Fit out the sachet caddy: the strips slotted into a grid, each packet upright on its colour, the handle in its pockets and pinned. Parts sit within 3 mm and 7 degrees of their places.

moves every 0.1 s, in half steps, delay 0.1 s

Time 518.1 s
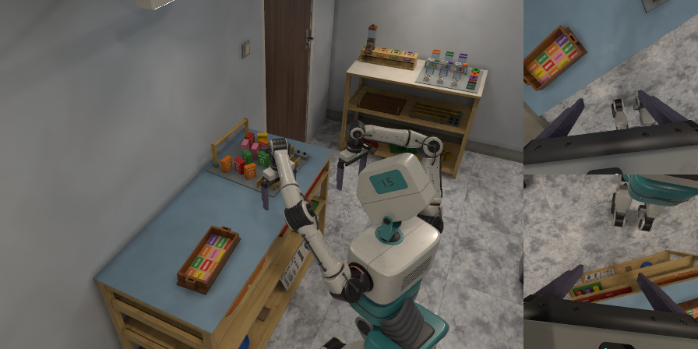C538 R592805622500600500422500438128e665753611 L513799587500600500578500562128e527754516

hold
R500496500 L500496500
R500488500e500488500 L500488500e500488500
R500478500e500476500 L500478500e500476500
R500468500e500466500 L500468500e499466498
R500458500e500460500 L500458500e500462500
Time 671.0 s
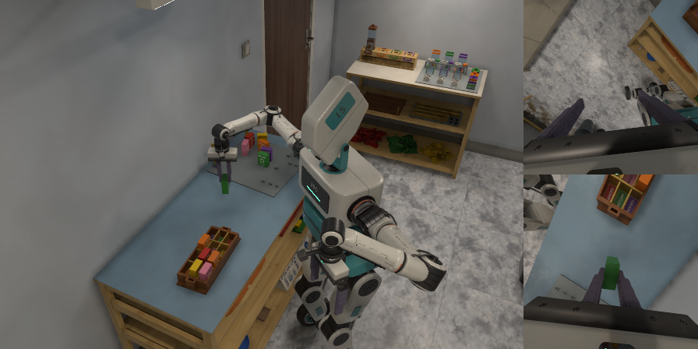C538 R452822648500600500400500509029e507765698 L544778454500600500459500591128e611745446

R488508389500520500500e420538442
R489508391500520500500
R489508391498518501500
R490510390498518501500
R491514392499518502500e441514419
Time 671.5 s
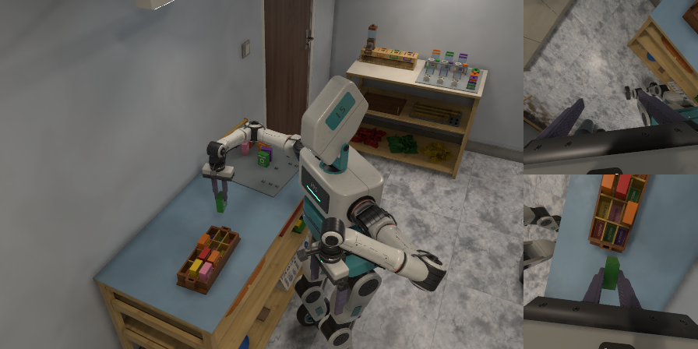C538 R450824617501600500404501527029e486775681 L544778454500600500459500591128e611745446

R492518402500518500500e451504427
R495522433500512500500e471504450
R498524465498506501500
R499520488
R499514498
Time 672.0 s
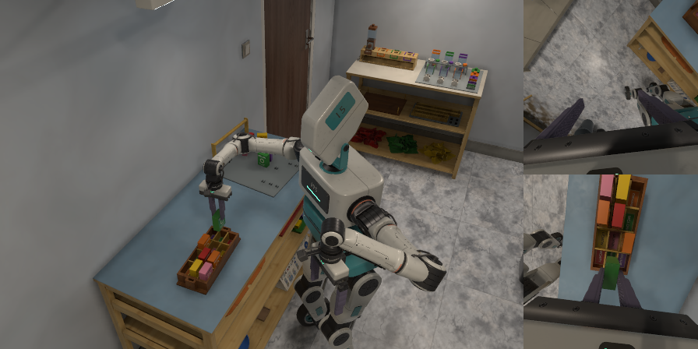C538 R448830596500600500408500540029e475779664 L544778454500600500459500591128e611745446

R500510500
R500506500
hold
hold
R501510502
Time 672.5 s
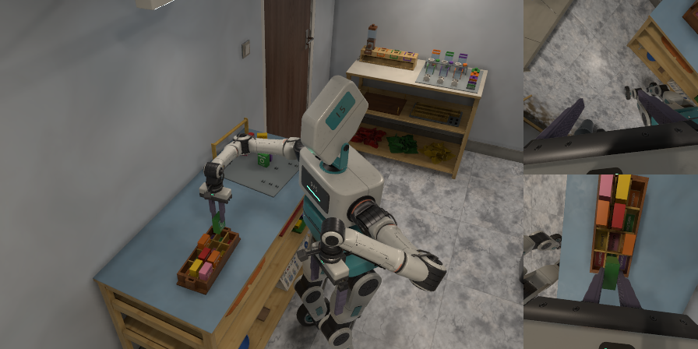C538 R448831595500600500408500540029e475779664 L544778454500600500459500591128e611745446

R501520502
R501534502
R500544500
R500550500
R500552500
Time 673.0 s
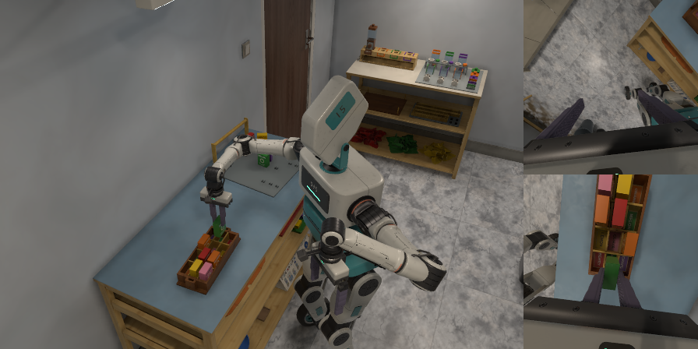C538 R448840596500600500408500540029e476783665 L544778454500600500459500591128e611745446

R500550500
R502544499
R500534500
R500526500501500502506
R500516500
